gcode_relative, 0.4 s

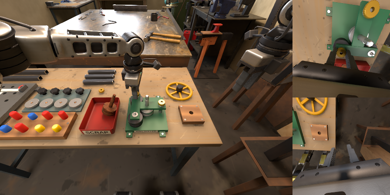R 419 -324 982, 0 0 -100, 29 -96 0, 36. L 486 45 884, 0 0 -100, -99 11 0, 29. Base. Head 0 46. Camera 120 0 1233, 70 0 -72, 0 -100 0

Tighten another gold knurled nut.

T2 G91 G1 X-0.2 Y0.1 Z-0.4 A0.3 B-0.1 C-51.4 S15.9
